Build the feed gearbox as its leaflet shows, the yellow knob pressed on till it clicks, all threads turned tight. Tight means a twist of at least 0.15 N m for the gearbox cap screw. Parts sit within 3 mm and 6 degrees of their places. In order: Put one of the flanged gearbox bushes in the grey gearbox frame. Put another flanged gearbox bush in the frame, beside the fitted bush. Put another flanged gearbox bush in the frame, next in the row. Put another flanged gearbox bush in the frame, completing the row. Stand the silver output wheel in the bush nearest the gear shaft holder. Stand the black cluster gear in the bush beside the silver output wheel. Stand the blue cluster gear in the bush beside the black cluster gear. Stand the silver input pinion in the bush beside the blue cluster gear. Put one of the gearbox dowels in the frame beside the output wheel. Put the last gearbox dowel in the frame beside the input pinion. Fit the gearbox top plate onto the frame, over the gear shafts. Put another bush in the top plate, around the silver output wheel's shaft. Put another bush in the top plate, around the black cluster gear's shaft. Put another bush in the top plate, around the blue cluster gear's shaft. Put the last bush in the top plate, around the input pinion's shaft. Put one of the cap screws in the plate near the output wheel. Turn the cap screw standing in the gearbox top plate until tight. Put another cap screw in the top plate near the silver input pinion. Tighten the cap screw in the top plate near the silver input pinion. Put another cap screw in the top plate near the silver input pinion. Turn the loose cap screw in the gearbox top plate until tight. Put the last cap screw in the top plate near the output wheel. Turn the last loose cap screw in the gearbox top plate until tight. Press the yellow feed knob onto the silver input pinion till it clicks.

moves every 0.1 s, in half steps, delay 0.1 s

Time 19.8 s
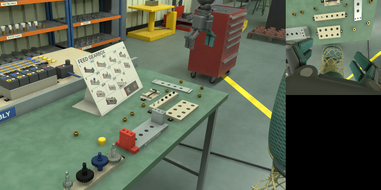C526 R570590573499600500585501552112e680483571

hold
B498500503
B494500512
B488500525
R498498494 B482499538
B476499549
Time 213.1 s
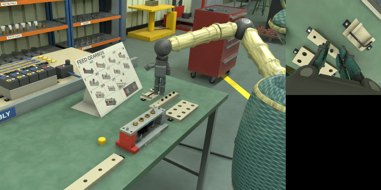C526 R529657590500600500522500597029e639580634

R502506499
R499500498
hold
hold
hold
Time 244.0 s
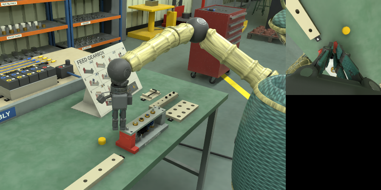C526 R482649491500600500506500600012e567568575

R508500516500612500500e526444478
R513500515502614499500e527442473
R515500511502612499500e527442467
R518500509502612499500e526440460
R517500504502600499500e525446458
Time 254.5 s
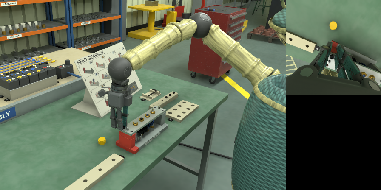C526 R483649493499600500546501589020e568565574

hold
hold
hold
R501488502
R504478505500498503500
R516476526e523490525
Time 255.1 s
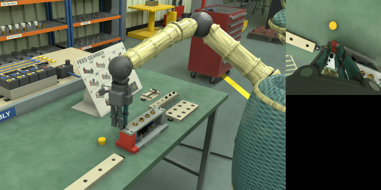C526 R483647493499600500546501589020e568564574

R531482550500498500508e537492544
R543490573499496498500e551494561
R552496584e560496572
R555498587502496499500e564498574
R555498587502496499500e566500570
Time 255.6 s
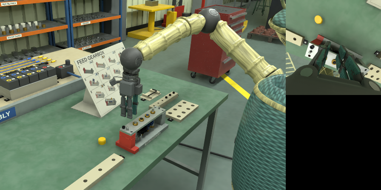C526 R495644513498600500543501590028e583562592

R555500587502496499500e569504567
R555500587e572506565
R553500588500496500500e574508561
R553500588e576510559
R555500587500496497500e576512556
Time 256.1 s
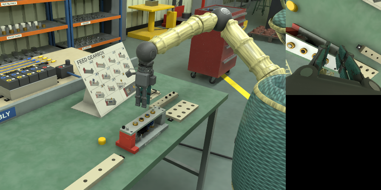C526 R508644535498600500540501592028e599563607

R555500587e578514552
R553500588502498499500e579516548
R555500587502496499500e581518547
R553500586502496499500e581520544
R553500586502496499500e582520539
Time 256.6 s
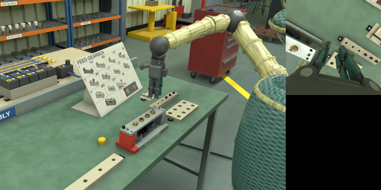C526 R522644559498600499537501593028e621568622

R553500588e585522536
R553500588502496499500e584526534
R555504587e583528530
R552512584500496500500e579530525
R546534576e563536523
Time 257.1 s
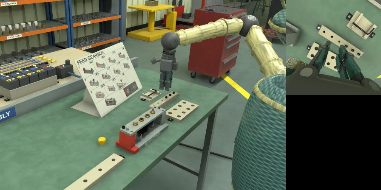C526 R537645584498600500535501594028e645575632

R537554563502496499500e546540521
R524564538e524536516
R510558515e505528512
R501540502
R499522498
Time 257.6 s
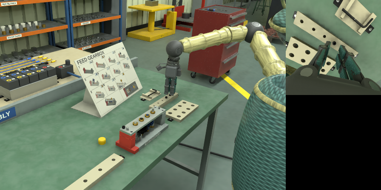C526 R544659596499600500532501595028e656585638

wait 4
R500500500
hold
hold
hold
R502512496499500498500
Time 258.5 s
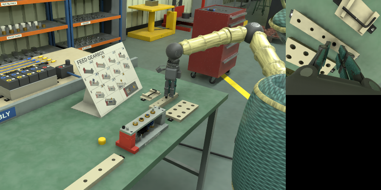C526 R544661596499600500532500595028e655585638

R505524493
R505524496
R502514499
R500506500502500499500
hold
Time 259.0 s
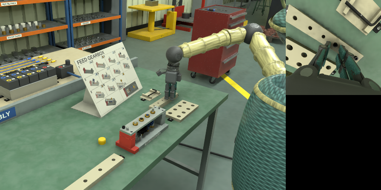C526 R544665595499600499532501595028e655587639

hold
R500500500500500500472
hold
hold
hold
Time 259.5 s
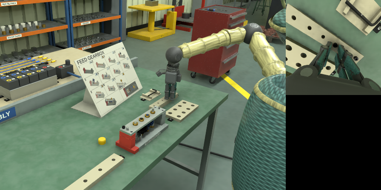C526 R544666595500600500532500595012e654586639

hold
hold
R499480498
R499460498500498500500e507490496
R499432496500490500500e508484494
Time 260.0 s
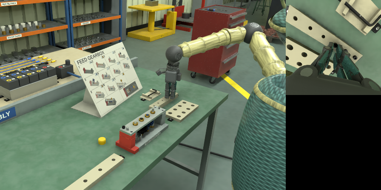C526 R544663595500600500532500595012e655586638

R498414488500482500500e507474489
R495406473500478500500e497464484
R491412455500476500500e485460482
R486432433500474497500e466462481
R483456415499474498500e452466480
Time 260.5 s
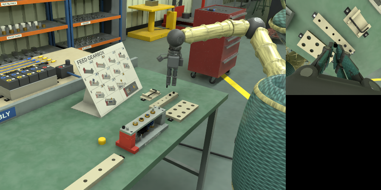C526 R543640588499600500514500599012e655578635

R480480402500474500500e446472480
R481494396500476500500e438476479
R482502395500476500500e434478477
R481502396498474501500e434478474
R481500396497474500500e432480471
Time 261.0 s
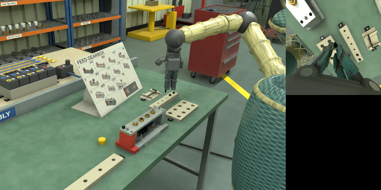C526 R538637558500600501487499599012e636568627

R481502399497476500500e429482468
R482506403498478501500e429484468
R483510415498478501500e433492470
R490518441498484501500
R494526468497492500500
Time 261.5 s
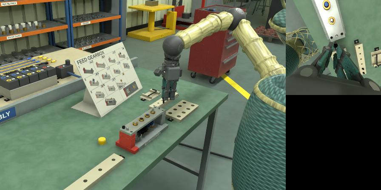C526 R534639534500600500468500595012e618565619

R498522488499496498500
R500516497500498500500
R500508500
hold
hold
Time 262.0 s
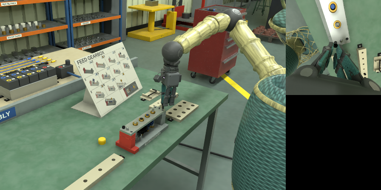C526 R534642533500600500466500594012e616566618

hold
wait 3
R499502498
R499506498
R500510500
R500512500
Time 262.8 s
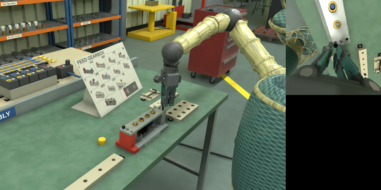C526 R534643533500600500466500594012e616566618

R500512500
R500510500e495510504
R500510500
R500510500
R499508498
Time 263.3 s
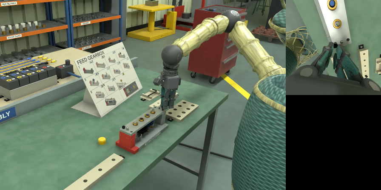C526 R534647533500600500466500594012e615568619

R499506498
hold
R499502498
R499502498
hold
hold
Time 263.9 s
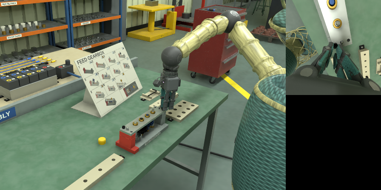C526 R534648533500600500466500594012e615568619

R501502492500544500500e501482489
R502502483500586500500
R499502480500602500500e500448463
R495502481500606500500e499448462
R492502481500608500500e497446456
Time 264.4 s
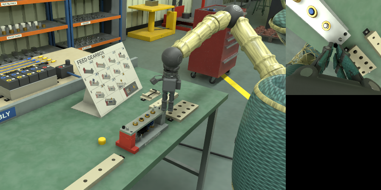C526 R534648530500600500536500593012e615557612

R487502482501610502500e496442451
R484502484501612502500e496440446
R483502489500616500500e497436437
R482502491498604501500e500444440
R486502496501576502500e500460456
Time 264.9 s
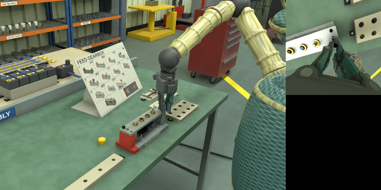C526 R530648526500600500599500517012e614542597

R496502498501522502510
R508502501498450501508
R515502503497402500500e502554561
R518500509500386500500e501566570
R515500511500386500500e502566561
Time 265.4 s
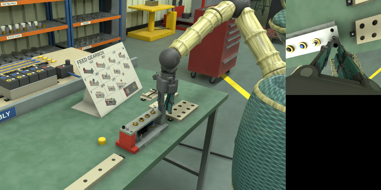C526 R532648527499600500581500558020e615549604

R513500513500390500500e504562554
R510500515500392500500e501560548
R504500517500392500500e499558543
R501500517502396499500e498556538
R500500513502416499500e497544528
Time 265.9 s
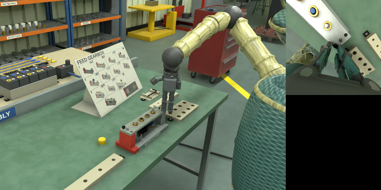C526 R534648531499600500503500600020e615562615

R499500508499446498480
R500500497499508498500
R500500487500568500500e501462476
R499500480503598500500e497450466
R496500480501606502500e497446459
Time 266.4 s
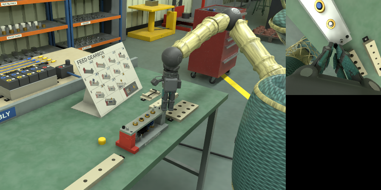C526 R534648531500600500504500600012e615564617

R492500481500610500500e498442454
R489500483500610500500e496440449
R486500486500612500500e499440446
R483500489500612500500e498440442
R482500491501604502500e498444442
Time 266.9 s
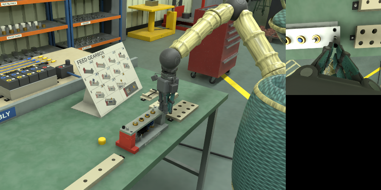C526 R531648527500600500588500547012e614549604

R486500496501578502500e500456453
R493500498501536502510e500480479
R507500499498464501508
R515500503498408501500e504548554
R518500506500386500500e501564567
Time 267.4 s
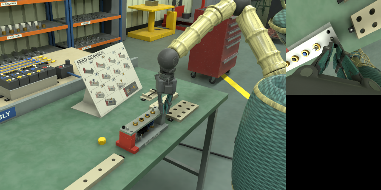C526 R531648527500600500594500535012e615545600

R516500510500384500500e501566564
R513500513499388498500e503564557
R510500515499392498500e503562550
R506500516500394500500e500558544
R501500517500398500500e499554540
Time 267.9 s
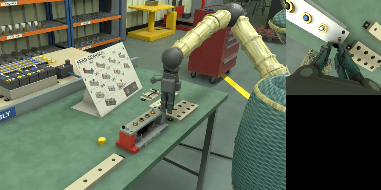C526 R534648530499600500517500599020e615561615

R500500513500414500500e497548531
R499500511502436499480e498534520
R498500501502488499500e498504501
R501500489500552500500
R499500483500592500500e500450469
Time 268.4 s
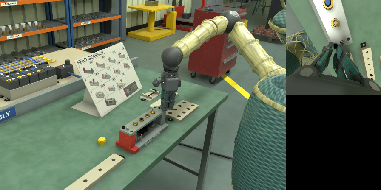C526 R534648532500600500489500599012e615565617

R496500480500606500500e498446463
R492500481500610500500e498444457
R490500482500612500500e499442452
R487500485501612502500e498440447
R484500487501612502500e498438442
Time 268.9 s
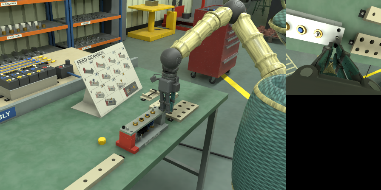C526 R532648527500600500579500561012e614550605

R482500491501608502500e500440440
R485500494501586502500e500452450
R489500496501560502500e502466465
R495500497498532501500e502482480
R499500498
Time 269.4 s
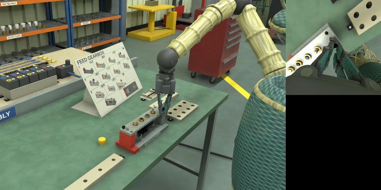C526 R529648526500600500600500497012e614540595

hold
hold
R503500497500480500510
R507500499500456500508e499524527
R513500503500426500500e501544548
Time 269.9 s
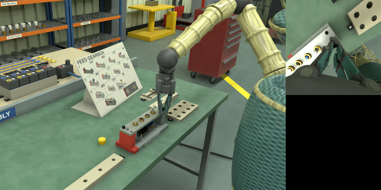C526 R529648526500600500600500506021e614540594

R516500507500400500500e503556560
R516500510500390500500e502562561
R515500511500388500500e503562557
R510500515499390498500e502560553
R507500518499392498500e502558546
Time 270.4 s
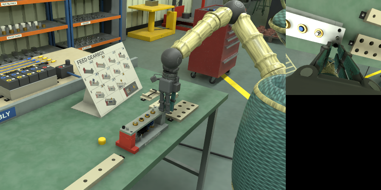C526 R533648529499600500553500585020e615554609

R503502516500394500500e499556540
R500502516500396500500e498554535
R499500511502430499480e498536523
R500500497500510500500e499496496
R500500484500576500500e501460476
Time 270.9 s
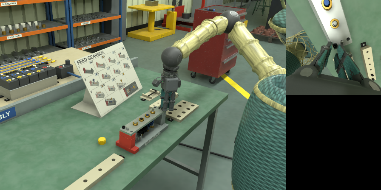C526 R534649532500600499485501599012e615567618

R497498481500602500500e500444463
R495498481500606500500e498442457
R492498481500610500500e497442453
R489498483501612502500e498438447
R486498486501612502500e498438442
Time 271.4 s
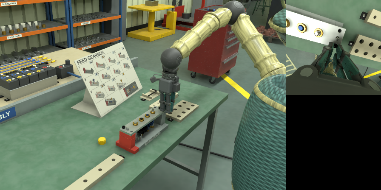C526 R532649528500600500575500566012e614552607

R483498489500612500500e498440439
R484498493500594500500e499448446
R489498496501566502510e499462459
R499498498501508502508e501494494
R510498499500436500500e501532536
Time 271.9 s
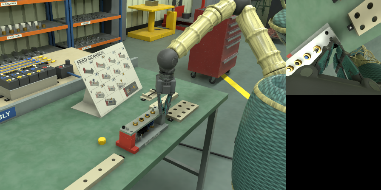C526 R529648526500600500600500502019e614541596

R516500507500396500500e503556560
R517502511500386500500e503564563
R515500511500388500500e503562557
R512500514500392500500e501560551
R508500516500394500500e502558546
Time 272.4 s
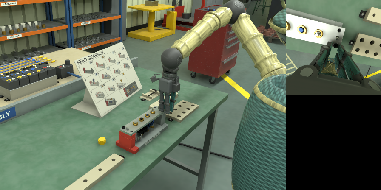C526 R533648528499600500556500583020e614554609

R504502517500396497500e499556540
R503502516502400499500e497552534
R499500511500422500500e498540525
R499500506500454500480
R499500496500514500500
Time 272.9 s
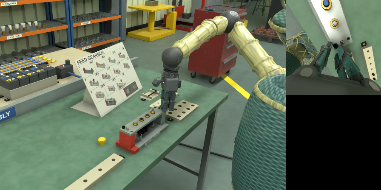C526 R534648533500600500475500597020e614568619

R501500486500572500500e501464476
R499498480500600500500e499452467
R496498480500606500500e498446460
R492498481500608500500e497442456
R489498483500608500500e497442453
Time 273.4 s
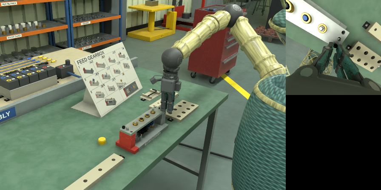C526 R534649529500600500545500589012e614560613

R486498486500608500500e498440447
R484500487500608500500e498440442
R484500490501602502500e499444443
R488500495501578502500e500458456
R495500497500536500510
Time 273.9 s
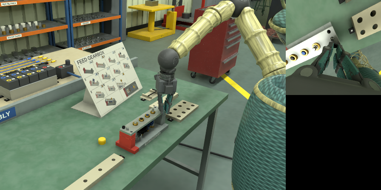C526 R529649526500600500600500507012e614542597

R506498498500466500507
R514498504498408501500e504548551
R518500509498388501500e504566567
R516502513500386500500e502566561
R513500513500390500500e502560553
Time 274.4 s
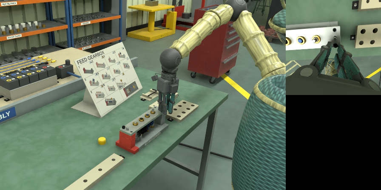C526 R533649528499600500570501571019e614553608

R509500514500392500500e503558547
R507500518502394499500e501556541
R503500519502398499500e498554535
R499500514500414500500e499544530
R499500508500436500481e498532520
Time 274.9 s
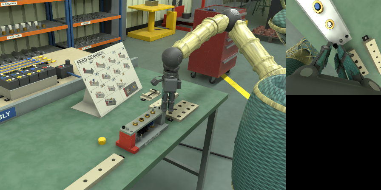C526 R534648532499600500483500599019e614568619

R500500500500488500500
R501500489500552500500e499474483
R499500483500592500500e497454469
R496500480500604500500e498446460
R492500481500608500500e497444456
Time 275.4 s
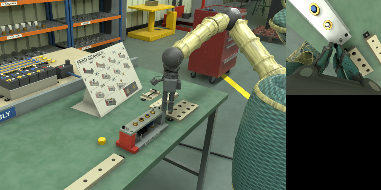C526 R534648530499600500528500596012e614561614

R490500482500608500500e496444454
R487500485500608500500e496442451
R484502487498608501500e498442447
R482502491500608503500e499442443
R485502494501590502500e499452452
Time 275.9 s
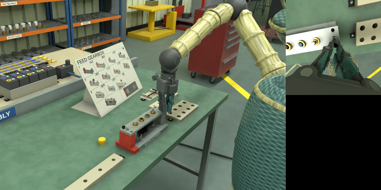C526 R530648527500600500597500526012e614545600

R489502496500562500500e499468464
R493500498500534500500e502482480
hold
hold
R503500497498480501510
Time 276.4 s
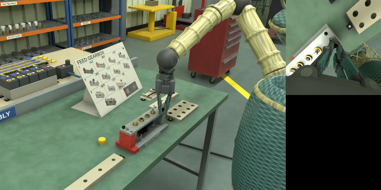C526 R529648526500600500600500495012e614541595

R507500499498456501508e502522527
R513500503500424500500e500540544
R516500507500400500500e501556557
R515500508500392500500e502562558
R515500511500392500500e502560553
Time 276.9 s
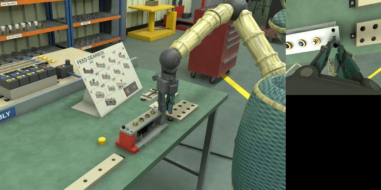C526 R532648527499600500577501564020e614552607

R512500514502394499500e501558548
R507500515502394499500e499556543
R503500516499394498500e501556538
R501500517499396498500e500554534
R500500513500422500480e499538524
